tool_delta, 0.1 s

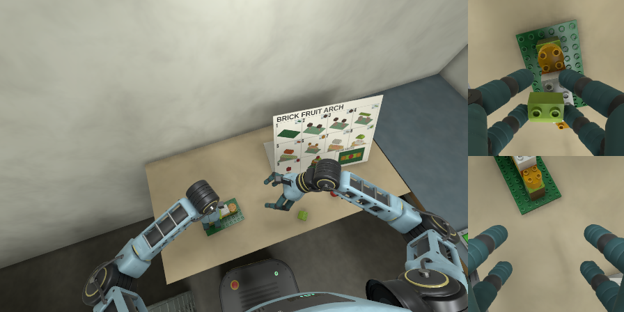R 110 758 230, -57 82 1, 2 0 100, 63, tips 19 -40 131, 19 40 131, -19 40 131, -19 -40 131. L -98 797 168, -1 100 -1, -18 0 98, 20, tips 19 18 131, 19 -18 131, -19 -21 132, -19 21 132. Base. Camera 1708, -2 89 45, 100 3 0

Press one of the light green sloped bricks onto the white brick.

R500500500500500500501t500500500i500501500m500499500r500500500 L477514503500499477501t500500500i500500500m500516494r500484494 B500500500
